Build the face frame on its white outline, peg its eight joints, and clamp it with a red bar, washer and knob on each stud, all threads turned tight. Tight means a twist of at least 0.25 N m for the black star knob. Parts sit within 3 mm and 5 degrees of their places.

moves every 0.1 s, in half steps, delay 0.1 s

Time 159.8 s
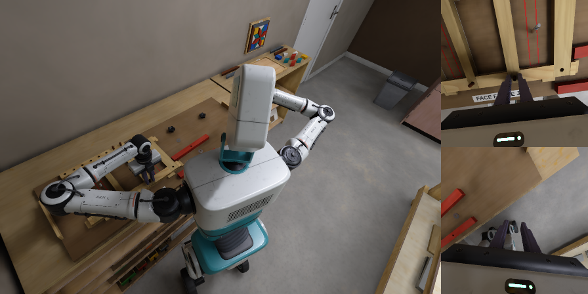C549 R562709458500600500600500502035e633657440 L441734390500600500572500569019e397663330

L500490500
L500476500
L500462500
L500454500e501480498
L500450500e502478501
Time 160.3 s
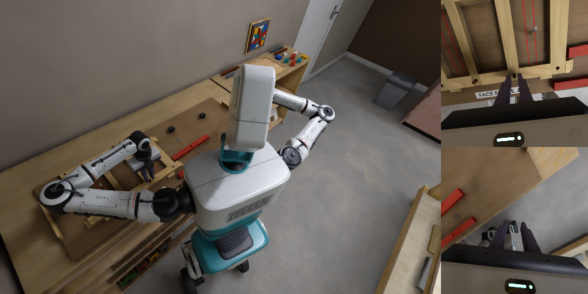C549 R562709458500600500600500502035e633657440 L441728390500600500572500569019e397661329

L500458500e502482501
L500472500
L500484500
hold
hold
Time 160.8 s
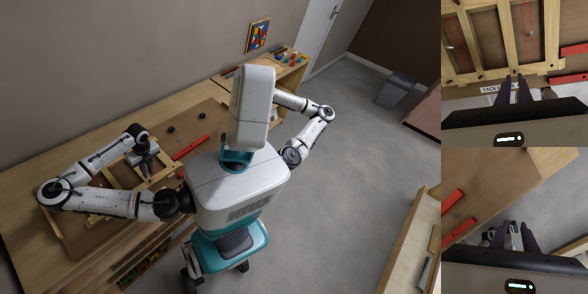C549 R562709458500600500600500502035e633657440 L441720390500600500572500569019e397657329

hold
B500500495
B500500482
B500500469
L501500502 B500500467
R502500501 B500500478
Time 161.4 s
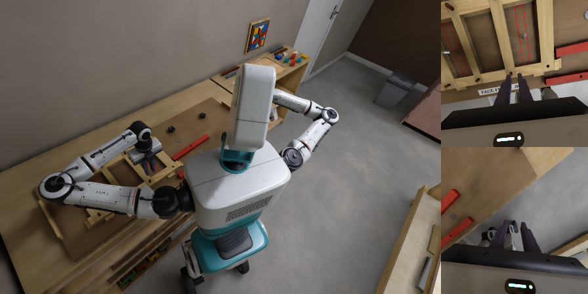C549 R569709456500600500600500495035e640657432 L444720396500600500576500565019e397657340

R498500499 L498500499
hold
hold
hold
R502500501
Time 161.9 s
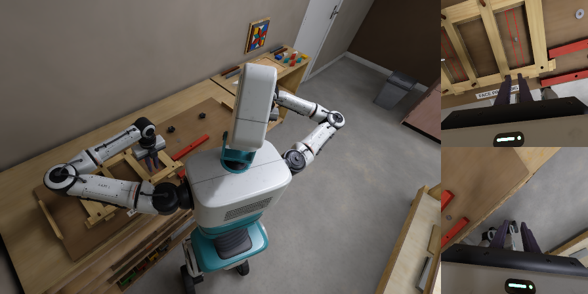C549 R571709455500600500600500493035e641657431 L445720398500600500578500563019e396657341

hold
hold
L489500509500500500503
L478500521
L459502536
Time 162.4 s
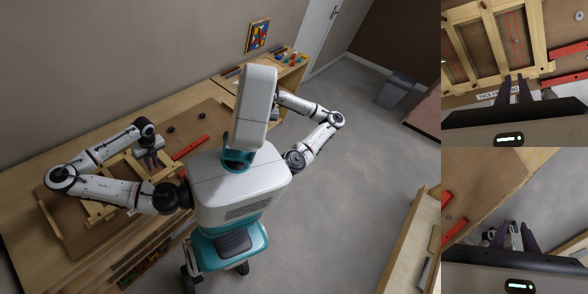C549 R572709455500600500600500493035e641657431 L443719400500600500578500563019e396657342

L440504552
L424504566
L415502574
L412502577e506496537
L410502579e510492546
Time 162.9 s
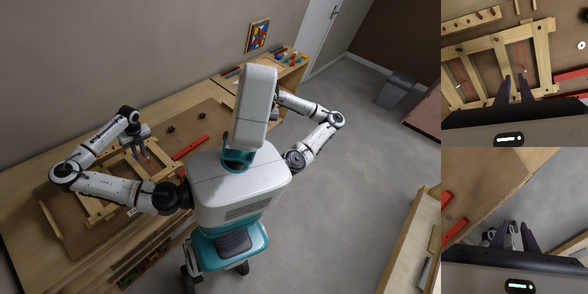C549 R572709455500600500600500493035e641657431 L422720419501600499578500563022e397658348

L410502579
L412504579
L417506577
L423514570
L439528554
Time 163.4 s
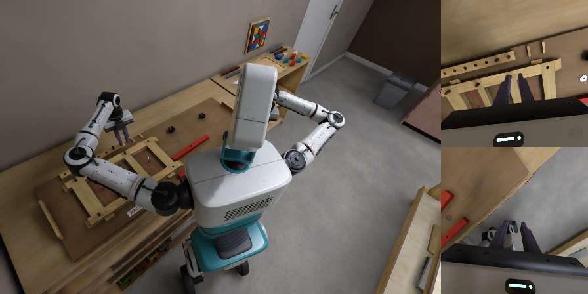C549 R572709455500600500600500493035e641657431 L399722439501600499578500563022e402659365

L458542538
L475548522
L489546509e503512505
L497532503
L500518500
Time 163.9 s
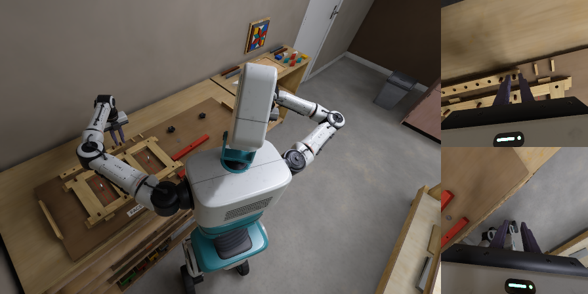C549 R571709455500600500600500493035e641657431 L392733445500600500578500563022e405663371

L502508501
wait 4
L500500500500500500478
hold
hold
hold
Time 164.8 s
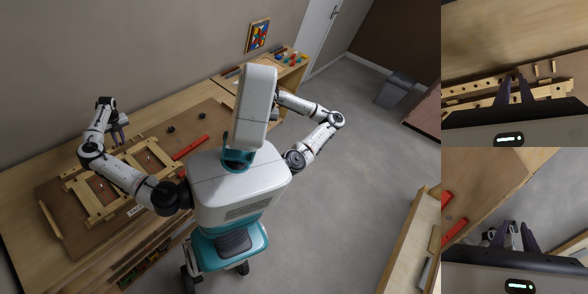C549 R572709455500600500600500493035e641657431 L393735445500600500578500563022e405663371

hold
hold
hold
hold
L502494501
L502482501
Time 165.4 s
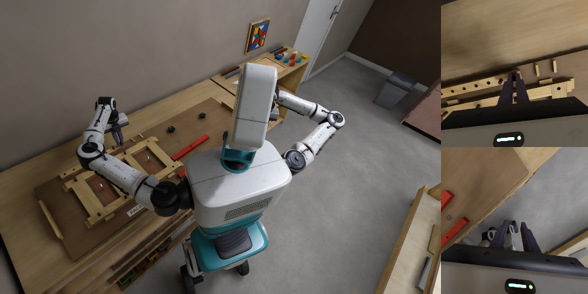C549 R571709455500600500600500493035e641657431 L392735444500600499578501563009e405663371

L504466501
L511450499
L525444490
L545450479
L569464469
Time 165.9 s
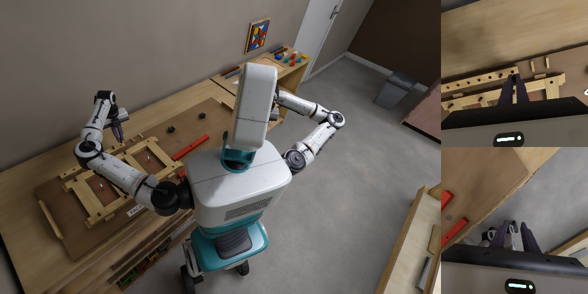C549 R572709455500600500600500493035e641657431 L395724444500600500578500563009e404659369

L592482459e487484465
L606494455
L611500452
L613502452
L613502450
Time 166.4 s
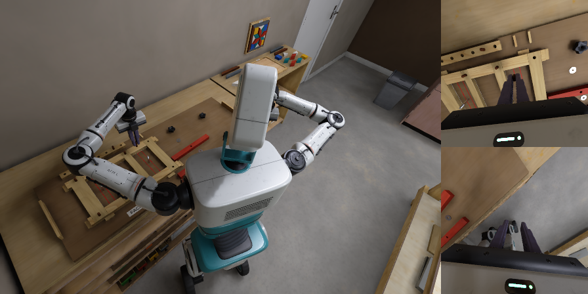C549 R572709455500600500600500493035e641657431 L420719433499600501578500563009e401656360

L613500450
L615500453e508488517
L610506456
L601514457
L582522465
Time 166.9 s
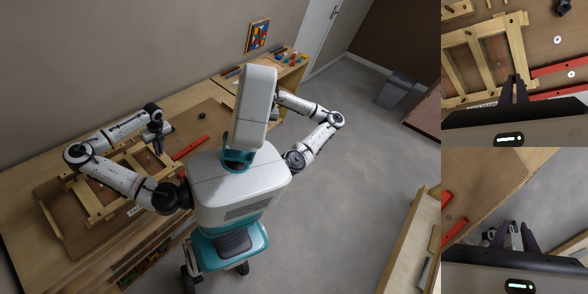C549 R572709455500600500600500493035e641657431 L451720420499600500578501563009e402655363

L556530476
L533534486
L514530495
L504520499
L500508500
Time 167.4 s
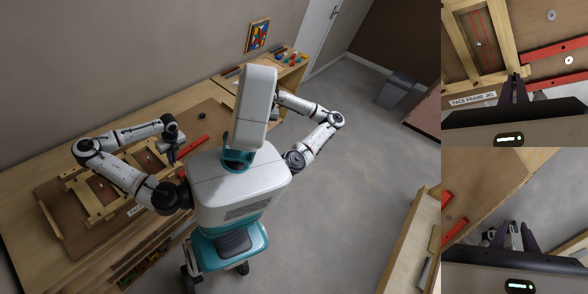C549 R572709455500600500600500493035e641657431 L465727414500600500578500563009e404657369

hold
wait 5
L499502502
L499504502
L500508500
L500510500
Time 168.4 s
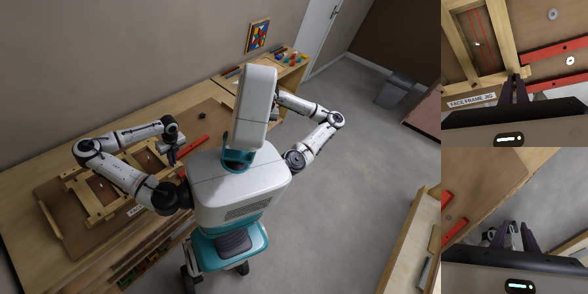C549 R572709455500600500600500493035e641657431 L464729414500600500578500563009e404658369

L500510500
L500510500
L500510500
L500510500
L500510500
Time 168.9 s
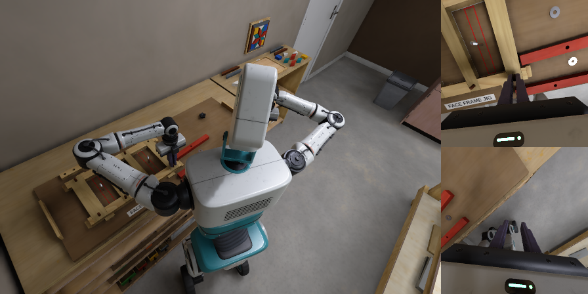C549 R572709455500600500600500493035e641657431 L464732414500600500578500563009e404659369

L500510500
L500510500
L500512500
L500508500
hold
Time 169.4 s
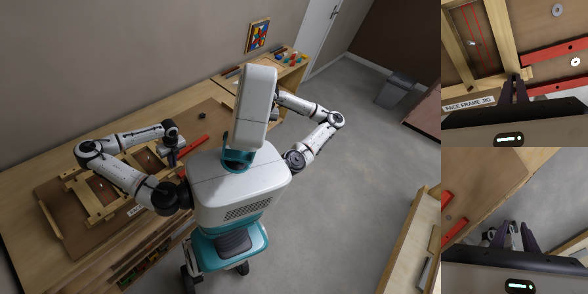C549 R572709455500600500600500493035e641657431 L465735414500600500578500563009e404661369

hold
L500500500500500500510
hold
hold
hold
L500498500
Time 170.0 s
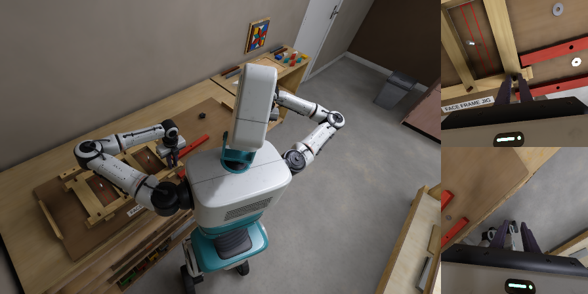C549 R572709455500600500600500493035e641657431 L465735414500600500578500563019e404661369

L500490500
L499478502e501482498
L498460501
L491446502500500500503
L471446508
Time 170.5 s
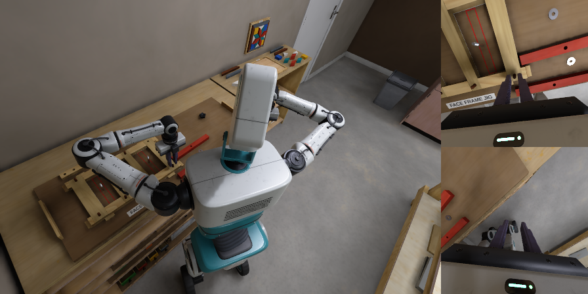C549 R572709455500600500600500493035e641657431 L464726414500600500578500563019e404656368

L450454515
L426472521
L405488528
L396498529
L393500533e490502470
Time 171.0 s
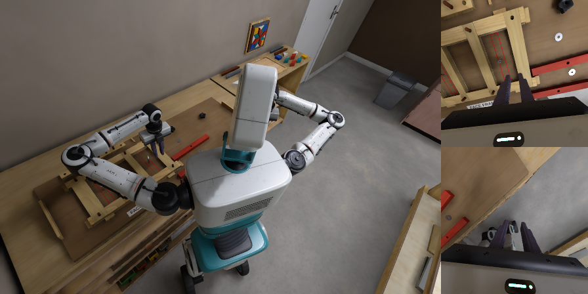C549 R572709455500600500600500493035e641657431 L442719421501600500578500563022e400656358

L391500532
L391500532
L390502532
L390500532
L393500533
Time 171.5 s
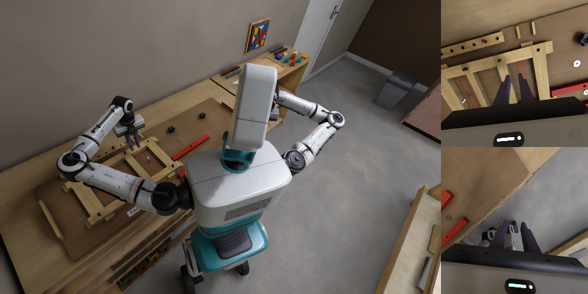C549 R572709455500600500600500493035e641657431 L415719428501600500578499563022e399657355

L395502533
L402508531e510498525
L416518527
L438534520
L461548514
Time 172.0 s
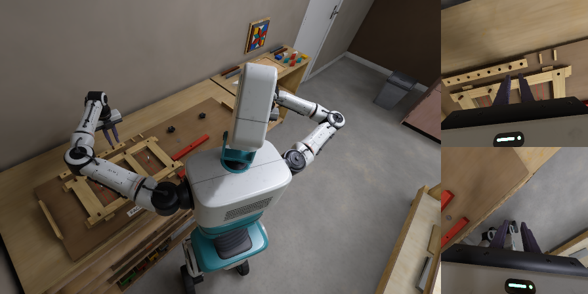C549 R572709455500600500600500493035e641657431 L387724436501600499578499563022e402659363

L481552509
L495548505
L501532502
L502518501
hold
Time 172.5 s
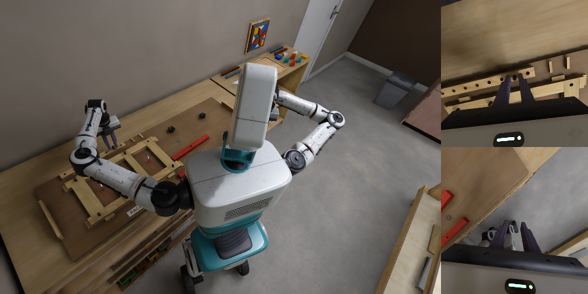C549 R572709455500600500600500493035e641657431 L385734437500600500578500563022e402663364

hold
hold
hold
hold
L500500500500500500478
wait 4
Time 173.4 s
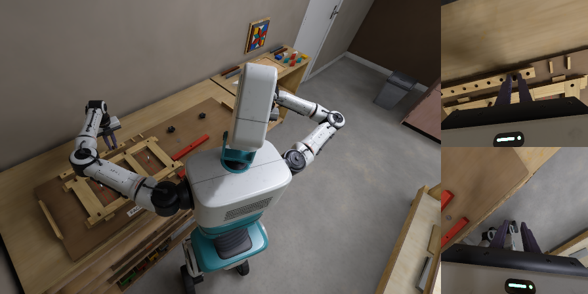C549 R572709455500600500600500493035e641657431 L385734437500600500578500563009e402664364

hold
L500494500
L500482500
L506468502
L513454506
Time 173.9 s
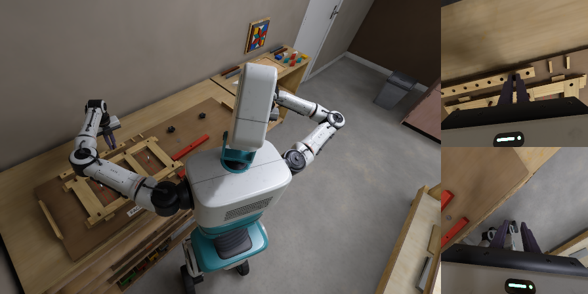C549 R572709455500600500600500493035e641657431 L385733437500600500578500563009e402663364

L534450513e506476510
L558458522e509476519
L582472533e514482525
L601488540e519488536
L609500542
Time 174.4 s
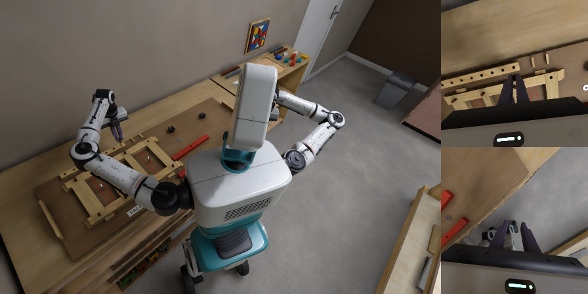C549 R572709455500600500600500493035e641657431 L400721444500600500578500563009e405657370

L607508542
L589516537
L567524527
L541526518
L519526507
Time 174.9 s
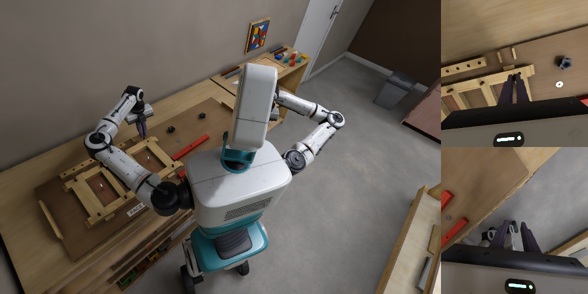C549 R572709455500600500600500493035e641657431 L424725453500600500578500563009e411659380

L506518502
hold
hold
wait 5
L500502500
L499504502
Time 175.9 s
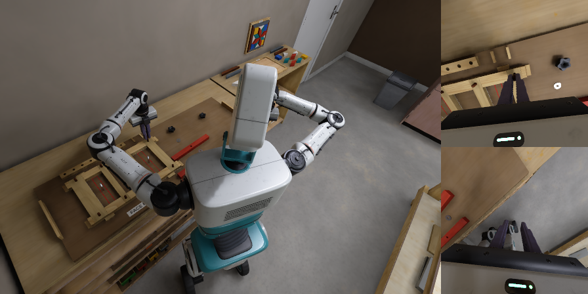C549 R572709455500600500600500493035e641657431 L426728454500600500578500563009e411660380

L499508502
L500510500
L500510500
L500510500
L500510500
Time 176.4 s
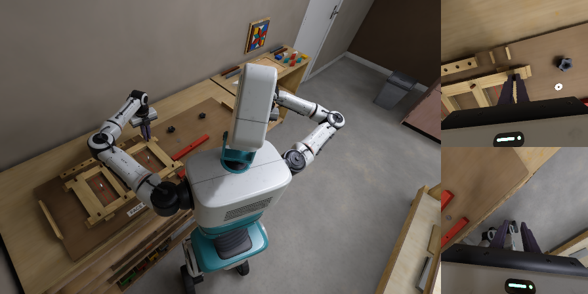C549 R572709455500600500600500493035e641657431 L426730454500600500578500563009e411662380

L500510500e500498500
L500510500e500498500
L500510500
L500510500
L500510500
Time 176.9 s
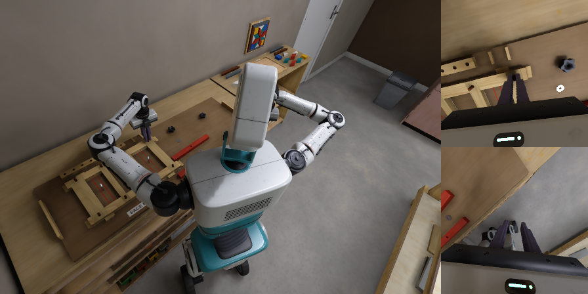C549 R572709455500600500600500493035e641657431 L426733454500600500578500563009e411662380

L500508500
hold
hold
L500502500500500500510
hold
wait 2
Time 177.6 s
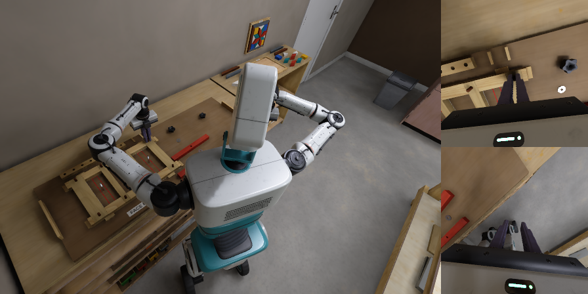C549 R572709455500600500600500493035e641657431 L426734454500600500578500563009e411662380

hold
hold
L500498500
L500488500
L500476500
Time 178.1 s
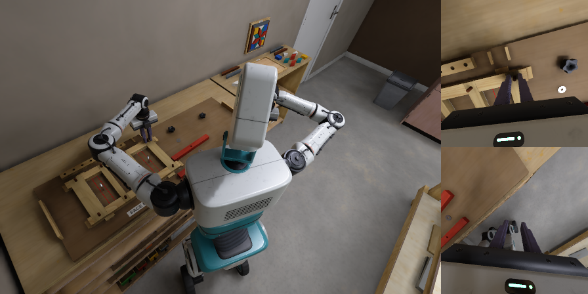C549 R572709455500600500600500493035e641657431 L426734454500600500578500563019e411662380

L504458501500502500500
L513446499500508500521
L534446497500524500500
L559456496500542500500e511476511
L585472494500558500500e516480517
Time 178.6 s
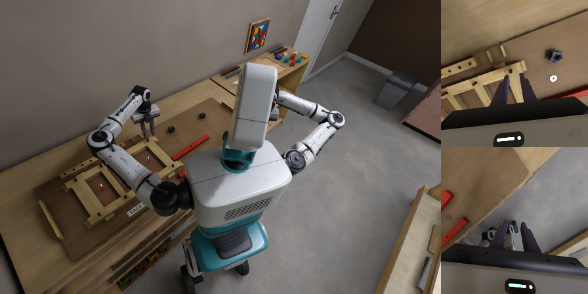C549 R572709455500600500600500493035e641657431 L431722453500600500586500552039e411658380

L604488491500572500500e522492527
L615496490498580499500e528496533
L617500491498582499500e535494537
L617502491500582500500
L614502492500580500500
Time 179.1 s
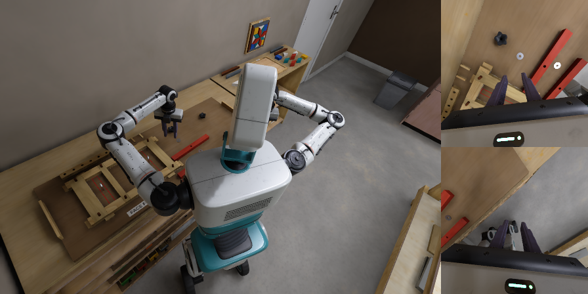C549 R572709455500600500600500493035e641657431 L461720451499600500598501482040e418655388

L602512493501572498500
L585526494501560498500
L557536495501540498500
L532540496498522499500
L513536499500510500500
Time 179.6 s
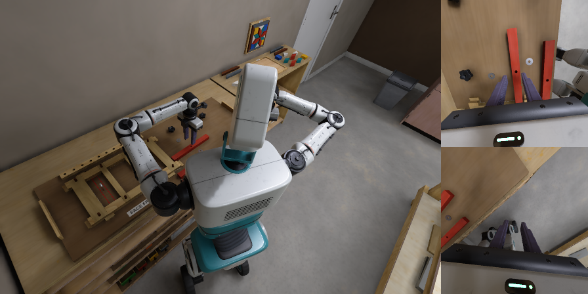C549 R572709455500600500600500493035e641657431 L484726449500600500574500433040e429658397

L504526501
L500514500
hold
hold
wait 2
L500508500
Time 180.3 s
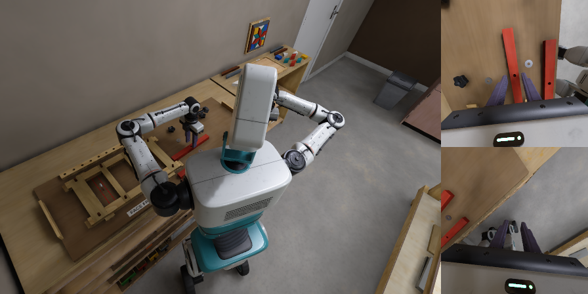C549 R572709455500600500600500493035e641657431 L485730449500600500572500431040e430661398

L500520500e500500500
L500530500e503506503
L500534500
L500530500
L500522500
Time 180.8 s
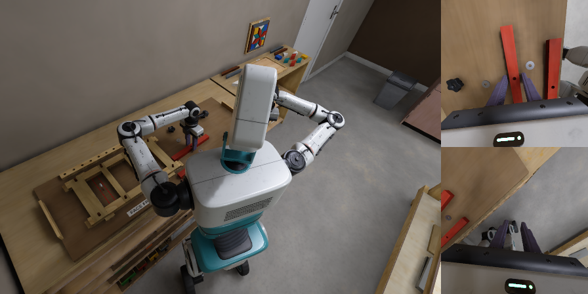C549 R572709455500600500600500493035e641657431 L485737449500600500572500431040e430663398

L500512500
hold
hold
L500500500500500500460
hold
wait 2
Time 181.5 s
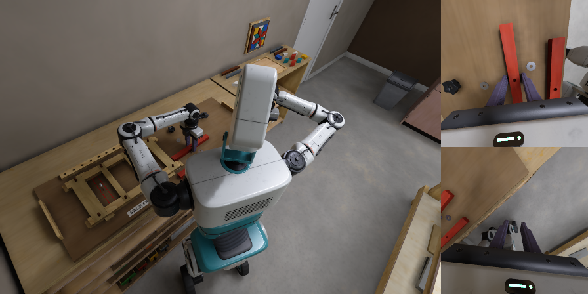C549 R572709455500600500600500493035e641657431 L485739449500600500572500431032e430665398

hold
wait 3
L500490500
L500476500
L498456499
L495442496498498499500
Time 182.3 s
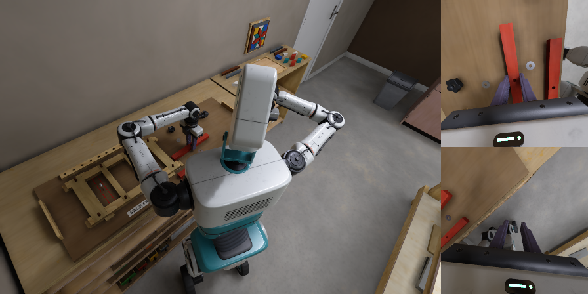C549 R572709455500600500600500493035e641657431 L484734449500600500572500431027e429662398

L479438486500490500500
L460446470500480500500
L436462453500470500500e442476449
L417480440498462499500e428484430
L406492428498456499500e425496417
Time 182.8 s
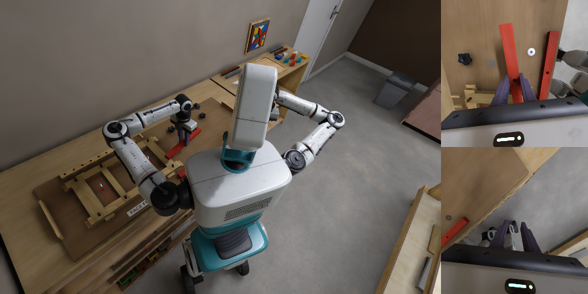C549 R572709455500600500600500493035e641657431 L471722439500600501586500449027e417656387

L399500424498454499500e429502406
L397500424498452499500
L397500422498452501500
L397500422498452501500
L397500424498452501500
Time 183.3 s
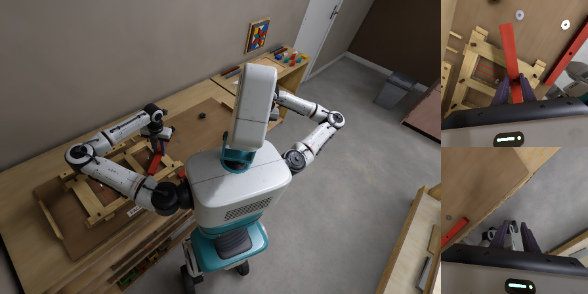C549 R572709455500600500600500493035e641657431 L446722420500600500599500488027e402658363

L397500424498452501500
L397500424499452502500
L397500424500452500500
L397500424498452499500
L399500424498452501500
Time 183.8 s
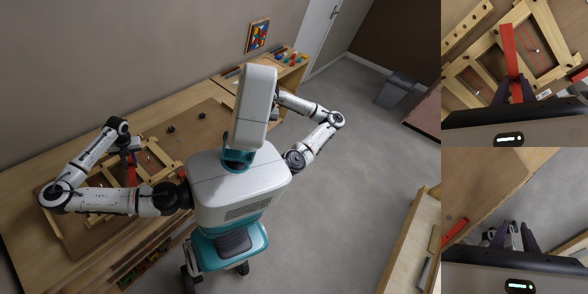C549 R572709455500600500600500493035e641657431 L414722397501600500592499538027e396663324

L400500425498454501500
L410500434499460502500
L424502444499466502500
L449504461499476502500
L468506479499486502500
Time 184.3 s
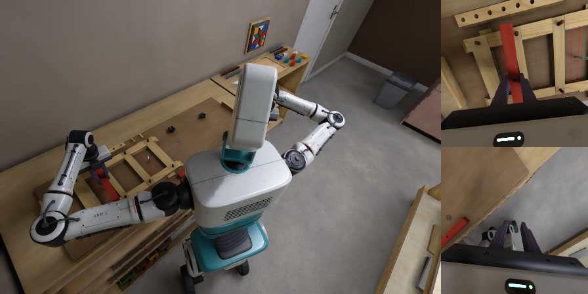C549 R572709455500600500600500493035e641657431 L393722381500600500574500567027e400666308

L486506492499494502500
L497504497
L500502500500500500500
hold
hold
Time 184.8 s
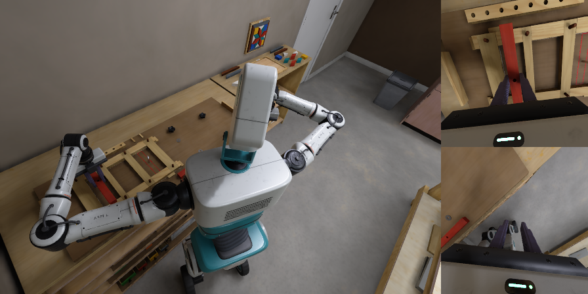C549 R572709455500600500600500493035e641657431 L390724379500600500571500570027e401666305

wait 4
L502500501
L499504502
L499506502
L500508500
L500510500
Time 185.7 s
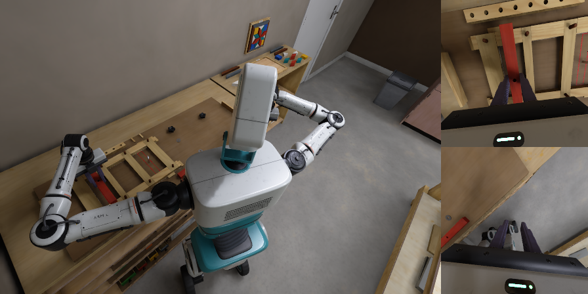C549 R572709455500600500600500493035e641657431 L390725379500600500571500570027e401666305

L500510500
L500510500
L500510500
L500510500
L501510498
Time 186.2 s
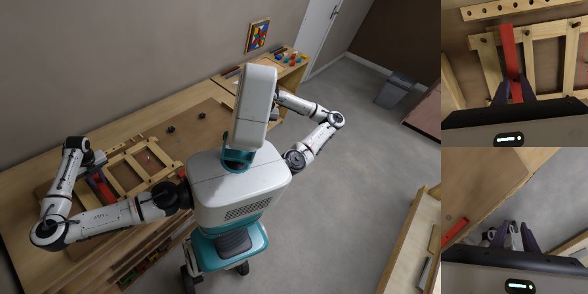C549 R572709455500600500600500493035e641657431 L390728379500600500571500570027e401666305

L501510498
L500508500
L500508500
L500510500
L500510500
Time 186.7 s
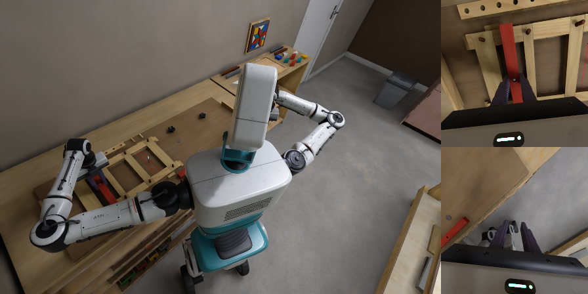C549 R572709455500600500600500493035e641657431 L390731379500600500571500570027e401667305

L500510500
L500510500
L500510500
L500508500
L500508500
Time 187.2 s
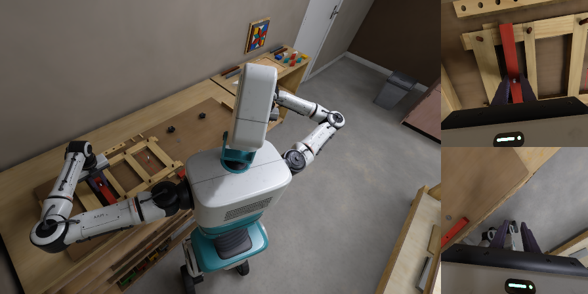C549 R572709455500600500600500493035e641657431 L390734379500600500571500570027e401667305

L500508500
hold
hold
L500502500500500500510
hold
hold
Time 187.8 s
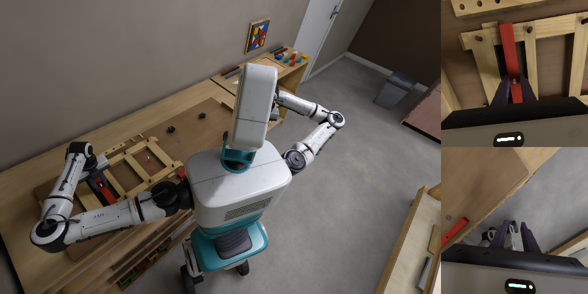C549 R572709455500600500600500493035e641657431 L390735379500600500571500570031e401667305

hold
L500494500
L500484500
L502466501
L504448501500502500500
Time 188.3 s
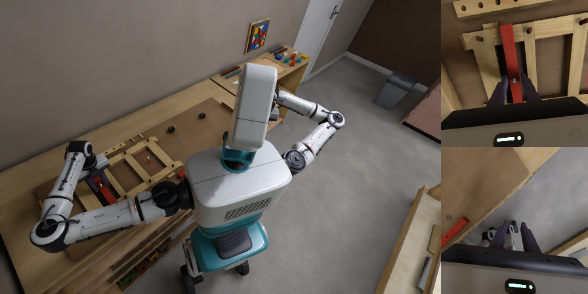C549 R572709455500600500600500493035e641657431 L390731379500600500571500570037e401667305

L514440508500508500503
L535444516500516500500
L563458526498526499500
L587476537498536499500
L604490543501544498500
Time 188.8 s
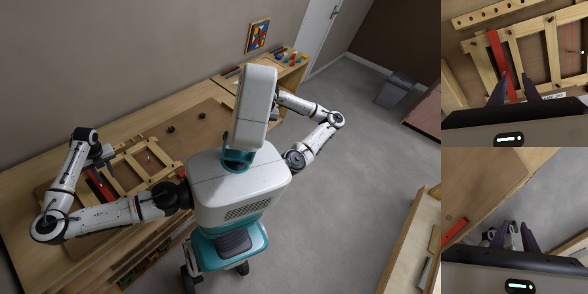C549 R572709455500600500600500493035e641657431 L403718385499600500584501555040e399665311

L613496548501548498500
L619500550500550500500
L621500550501550498500e490486597
L619500550501550498500e496480605
L617500549501550498500e505482616
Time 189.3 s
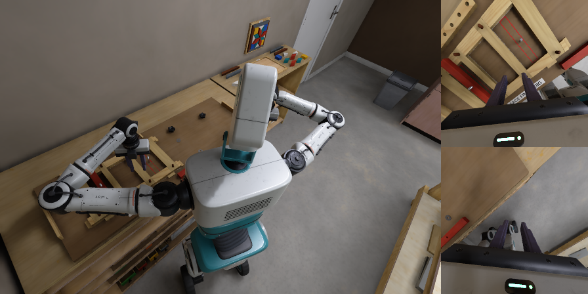C549 R572709455500600500600500493035e641657431 L433718397499600500599501515040e396663330

L619500550499550498500e515486625
L619500550501550498500e531486629
L619502550501550498500e545486629
L619500550501550498500
L617500551501550498500
